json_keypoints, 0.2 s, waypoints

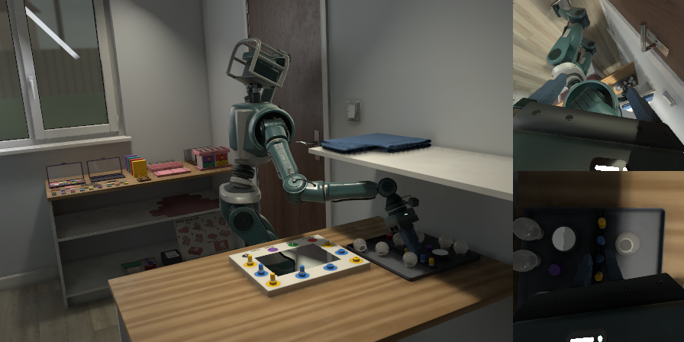R 404 -693 47, 25 -43 -87, -85 -53 2, 24. L 101 362 418, 14 -57 -81, 84 -37 40, 110. Base. Camera -273 -1961 618, 14 97 -21, 99 -15 -6
{"right": {"points": [373.3, -640.7, 150.7, 422.5, -680.8, 46.5, 385.1, -704.4, 47.3]}, "left": {"points": [84.8, 429.7, 515.1, 156.0, 337.9, 443.5, 46.8, 385.8, 391.7]}, "base": [0.0, 0.0, 0.000]}

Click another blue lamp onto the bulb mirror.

{"right": {"points": [373.2, -640.8, 139.0, 422.3, -680.9, 34.7, 384.9, -704.5, 35.6]}, "left": {"points": [84.8, 429.8, 515.1, 155.9, 338.0, 443.5, 46.7, 385.8, 391.7]}}
